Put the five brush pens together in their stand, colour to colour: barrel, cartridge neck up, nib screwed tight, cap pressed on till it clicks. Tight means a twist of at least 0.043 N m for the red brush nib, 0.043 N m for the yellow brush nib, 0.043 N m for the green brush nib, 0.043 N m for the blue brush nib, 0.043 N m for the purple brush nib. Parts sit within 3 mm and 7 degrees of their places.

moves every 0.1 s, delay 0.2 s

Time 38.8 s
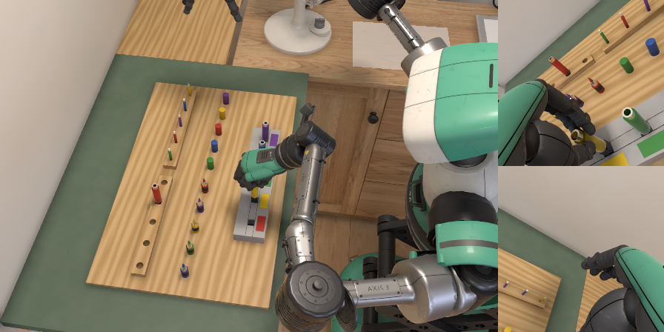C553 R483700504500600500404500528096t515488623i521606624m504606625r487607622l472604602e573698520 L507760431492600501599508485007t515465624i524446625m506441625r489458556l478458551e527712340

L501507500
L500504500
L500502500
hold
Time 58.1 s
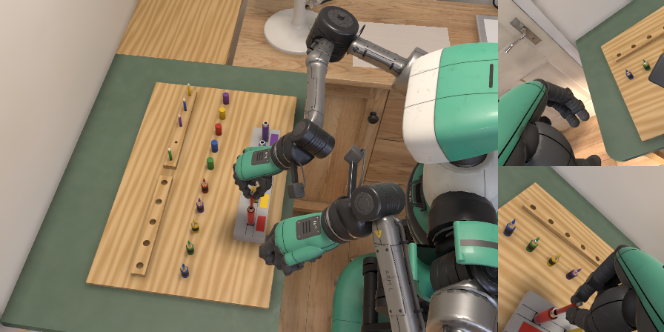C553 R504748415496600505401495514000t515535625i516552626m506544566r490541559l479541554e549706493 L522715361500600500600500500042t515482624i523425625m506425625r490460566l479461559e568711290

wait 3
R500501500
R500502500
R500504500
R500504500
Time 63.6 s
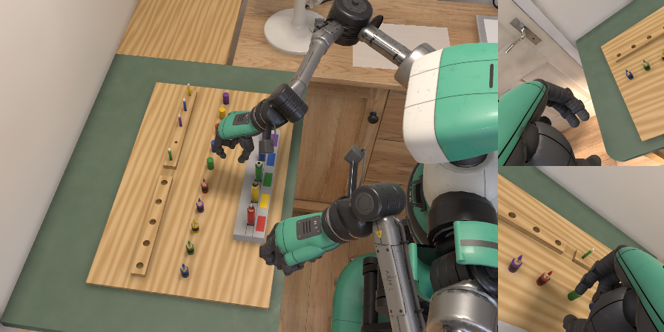C553 R492754447494600501404494526015t515525625i515568626m507543574r490540566l479539560e562713515 L522715361500600500600500500042t515482624i523425625m506425625r490460566l479461559e568711290

R478503552500505500500
R478503552500505500500
R478504552500505500500
R478505552500505500500
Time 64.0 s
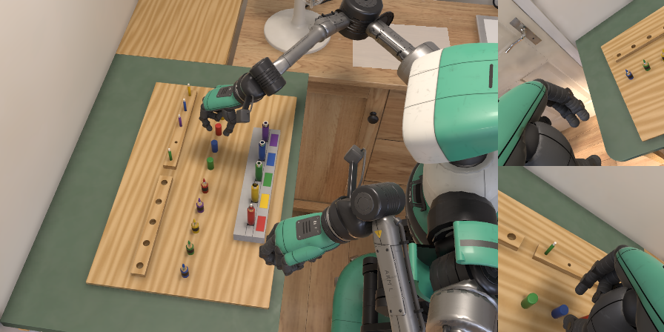C553 R483755469495600501406495533015t515526625i515568626m507543574r490540566l479539560e569715522 L522715361500600500600500500042t515482624i523425625m506425625r490460566l479461559e568711290

R478505552500505500500
R478505552500505500500
R479506551500505500500
R479507550500505500500
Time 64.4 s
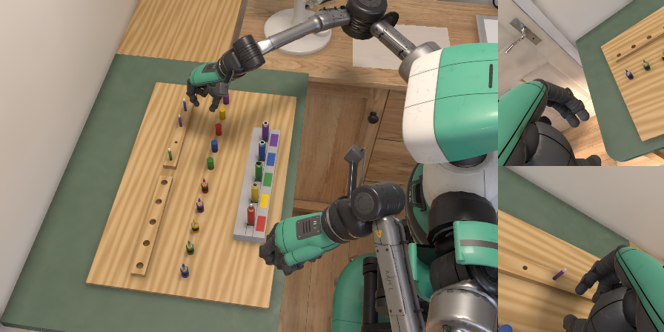C553 R474757490496600501408496539015t515526625i515568626m507543574r490540566l479539560e572717525 L522715361500600500600500500042t515482624i523425625m506425625r490460566l479461559e568711290

R481508546500504500500
R483509539500504500500
R489511525
R494510512
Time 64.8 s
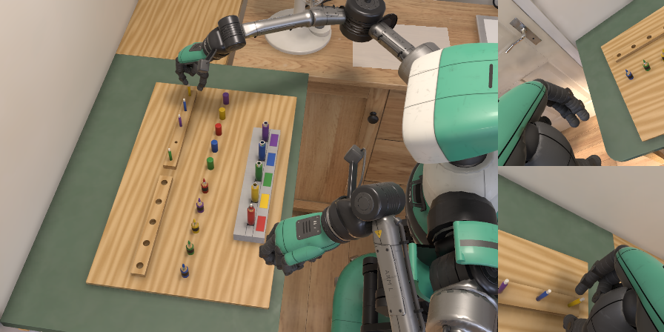C553 R466760511497600501411497545015t515526625i515568626m507543574r490540566l479539560e571719524 L522715361500600500600500500042t515482624i523425625m506425625r490460566l479461559e568711290

R498506504501501501500
hold
hold
hold
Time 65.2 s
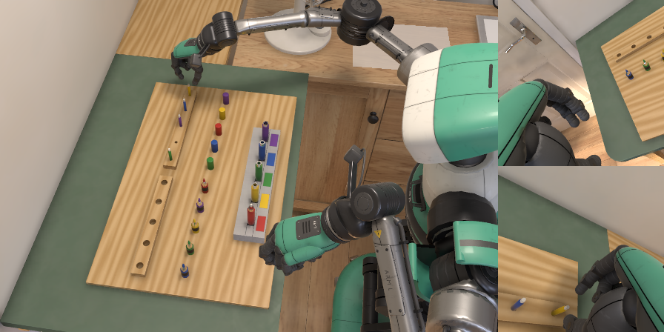C553 R463764518497600501412497547015t515526625i515568626m507543574r490540566l479539560e570721524 L522715361500600500600500500042t515482624i523425625m506425625r490460566l479461559e568711290

hold
R500505499t500506500i500493500
R500510498501499500500
R500514499i500493500
R500514500t500505500i501493500
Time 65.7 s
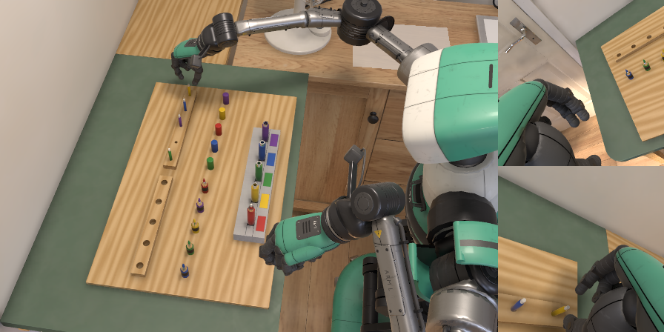C553 R463764518496600502412496548014t515526625i515567626m507543574r490540566l479539560e570721524 L522715361500600500600500500042t515482624i523425625m506425625r490460566l479461559e568711290

R501512500t500505500i501493500
R500508500t500505500i501493500
R500504500t500505500i501493499
Rt500505500i500496499
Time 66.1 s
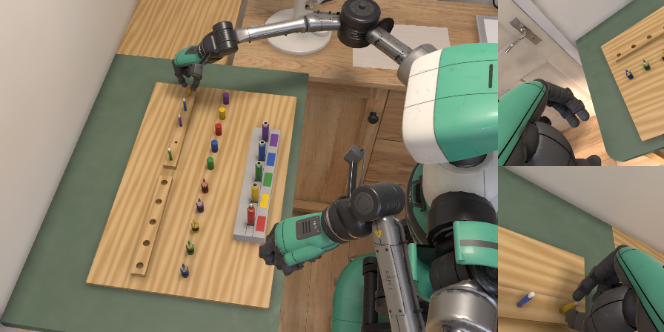C553 R463770518497600503412496547002t515533625i516557626m507543574r490540566l479539560e570723524 L522715361500600500600500500042t515482624i523425625m506425625r490460566l479461559e568711290

Rt500504499i501494498
Rt501507497i501493497m500500497r500500497l501500497
hold
Rm500500497
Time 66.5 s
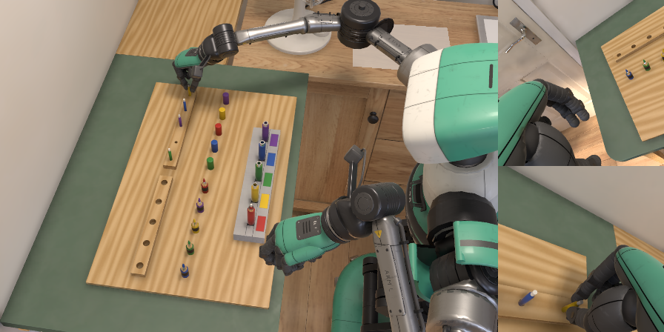C553 R462771518496600503412496547000t515536625i516554626m507543574r490540566l479539560e570724524 L522715361500600500600500500042t515482624i523425625m506425625r490460566l479461559e568711290

Rt501506498m500500497r500500497l500500498
hold
Rm500500497r500500497l500501498
R500498500
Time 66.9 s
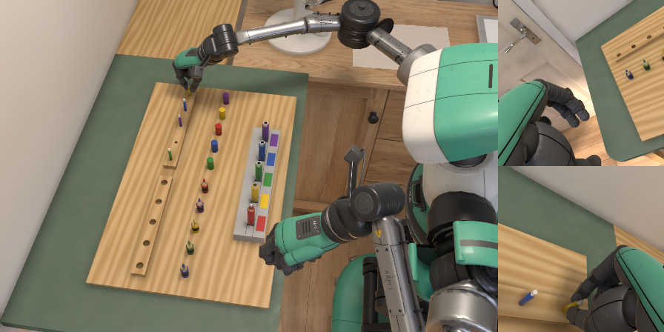C553 R462771518497600503412496547000t515536624i516553626m507544570r490540563l479539557e570724524 L522715361500600500600500500042t515482624i523425625m506425625r490460566l479461559e568711290

R500493500
R501487499m500501498r499501499l500501499e500493500
R504481493e500488500
R508478485e504490502
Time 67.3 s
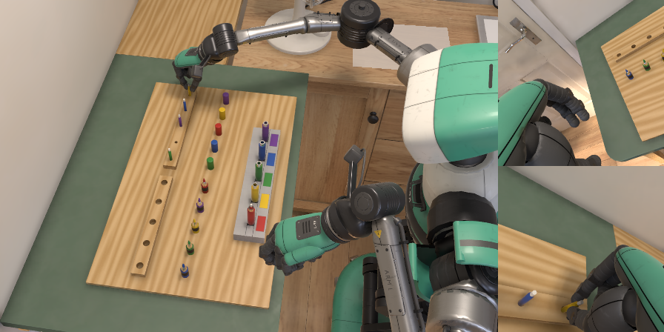C553 R462770518497600503412496547000t515536624i516553625m507544567r491540560l479540555e570723524 L522715361500600500600500500042t515482624i523425625m506425625r490460566l479461559e568711290

R514477471500498500500
R520479460500497499500
R524481452500497499500
R526483450500497499500
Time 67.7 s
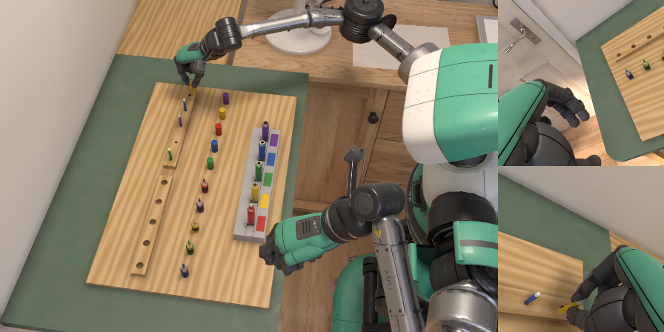C553 R465762512496600503411495546000t515536624i516553625m507545566r490541559l478541554e571720525 L522715361500600500600500500042t515482624i523425625m506425625r490460566l479461559e568711290

R526485448499497499500
R526486448499497500500
R526487448500497500500
R527488448500497499500
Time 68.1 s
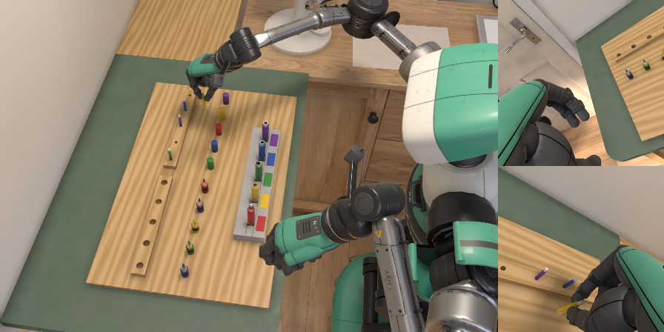C553 R475755492496600502410496543000t515536624i516553625m507545566r490541559l478541554e572717525 L522715361500600500600500500042t515482624i523425625m506425625r490460566l479461559e568711290

R527488447499497499500e489488489
R526489447499497499500
R526490447500497499500
R526491447500497499500
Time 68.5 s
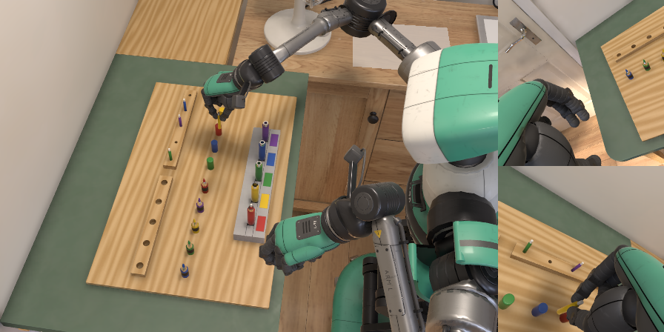C553 R486750471496600502408496539000t515536624i516553625m507545566r490541559l478541554e569713522 L522715361500600500600500500042t515482624i523425625m506425625r490460566l479461559e568711290

R526490448500497500500
R526490449499497500500
R525492452499497499500
R521494458500497499500
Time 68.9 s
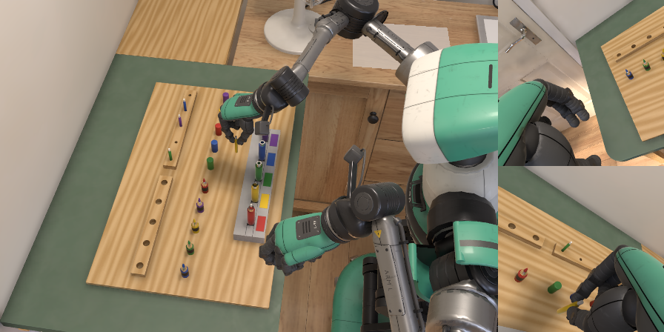C553 R496746449496600502407495535000t515536624i516553625m507545566r490541559l478541554e562709515 L522715361500600500600500500042t515482624i523425625m506425625r490460566l479461559e568711290

R515498471
R508501483
R504501493
hold
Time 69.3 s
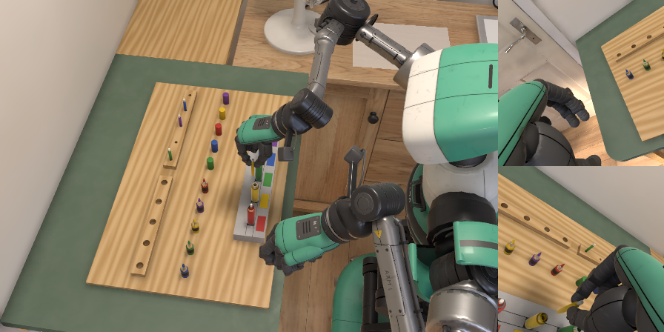C553 R505744432496600502405496532000t515536624i516553625m507545566r490541559l478541554e556705505 L522715361500600500600500500042t515482624i523425625m506425625r490460566l479461559e568711290

R500500500499499500500
Rt502507498i501495499r500501499
hold
hold
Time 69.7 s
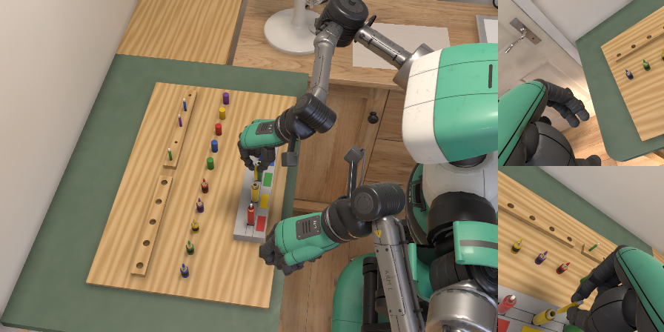C553 R506744430496600501405496532000t515536624i516553625m507545566r490541559l478541554e555705504 L522715361500600500600500500042t515482624i523425625m506425625r490460566l479461559e568711290

R500504500502500501500
R500508500
R501509500502500501500
R500507500
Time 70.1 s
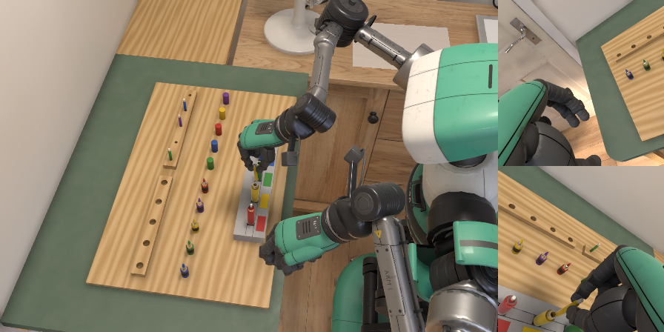C553 R506745430496600502405496531000t516536624i517554626m507545566r490542559l478541554e555705504 L522715361500600500600500500042t515482624i523425625m506425625r490460566l479461559e568711290

R500505500
hold
R501501500
Ri501493498
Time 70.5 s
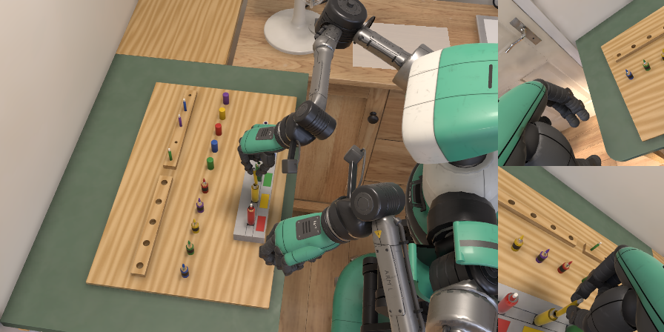C553 R506748430495600503405494531000t516536624i517554626m507545566r490542559l478541554e555706504 L522715361500600500600500500042t515482624i523425625m506425625r490460566l479461559e568711290

hold
hold
R501499499501500503500
R502499499501500506500
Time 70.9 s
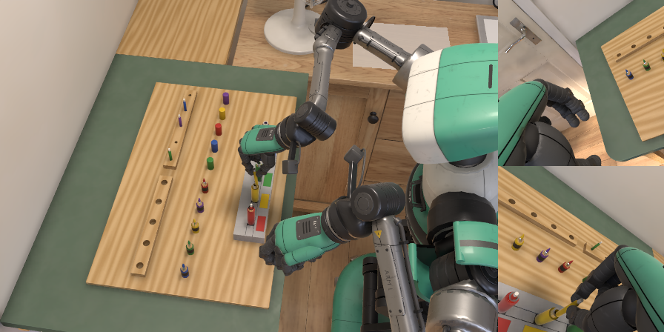C553 R506748430495600503405494531000t516536624i517554626m507545566r490542559l478541554e555706504 L522715361500600500600500500042t515482624i523425625m506425625r490460566l479461559e568711290

R502498499502500507500
R502499499502500507500
hold
hold
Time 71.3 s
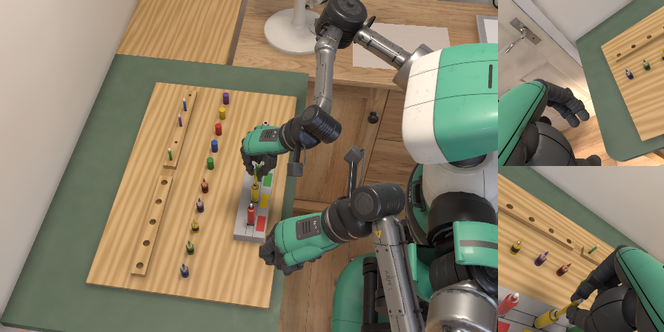C553 R506748430489599505406488531000t516536624i517554626m507545566r490542559l478541554e555706504 L522715361500600500600500500042t515482624i523425625m506425625r490460566l479461559e568711290

R500499500
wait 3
R500500501
R500501501
R500503501
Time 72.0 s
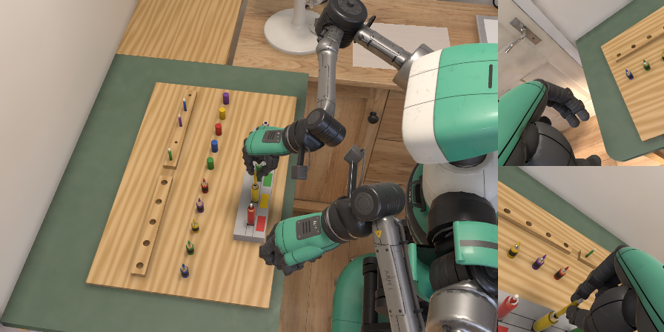C553 R506748430485599506406484531000t516536624i517554626m507545566r490542559l478541554e555705503 L522715361500600500600500500042t515482624i523425625m506425625r490460566l479461559e568711290

R500504500t500506498
R500504500
hold
hold
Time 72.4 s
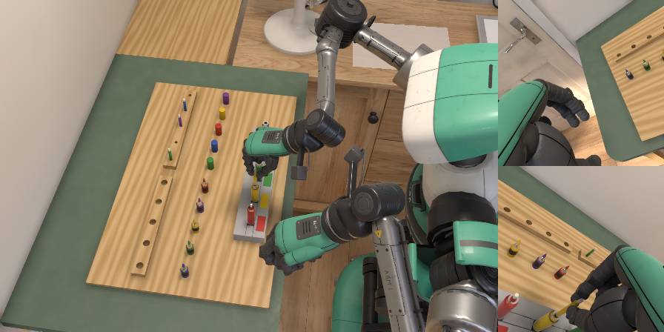C553 R506749430485599506406484531000t516536624i517554626m507545566r490542559l478541554e555706503 L522715361500600500600500500042t515482624i523425625m506425625r490460566l479461559e568711290

hold
R501499500t500503499i500497499
Rt500501500i500500501
R500498500t500499500i500501500
Rt500498500i500501500
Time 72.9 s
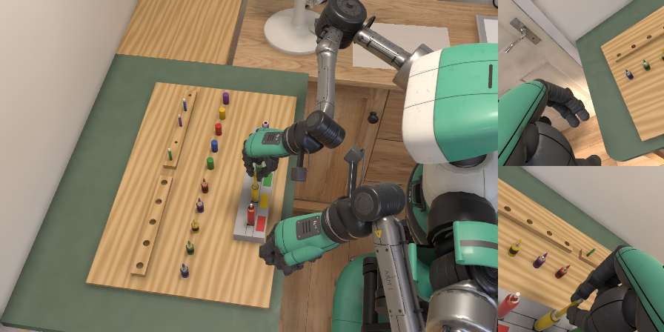C553 R506750430485599506406484531000t515536624i517554626m507545566r490542559l478541554e555706503 L522715361500600500600500500042t515482624i523425625m506425625r490460566l479461559e568711290

R500499500t500498500i500503500
Rt500498499i499505500
Rt500492500i498516499m500499503r500500502l500500502
R501500499t500485499i498523497m500499505r500499505
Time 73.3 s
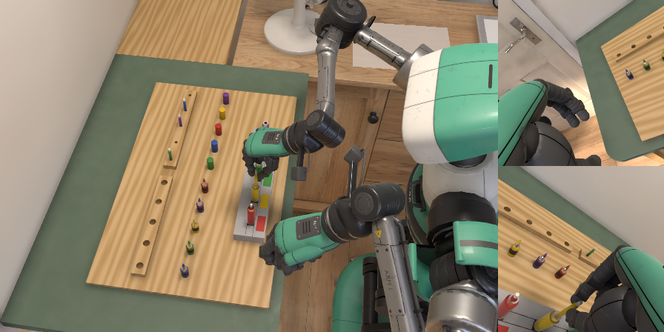C553 R506749430485599506406484531001t515532624i517553626m507545566r490542559l478541554e555706503 L522715361500600500600500500042t515482624i523425625m506425625r490460566l479461559e568711290

R503501496499500498500t500483500i499521498m500500506l500500503
R506503492498500496500t500487500i500515499m500500505r500499505
R506505490498500495500t500494500i500506501r500500502l500500502
R505507492498500495500t500499501m500500502r500500502
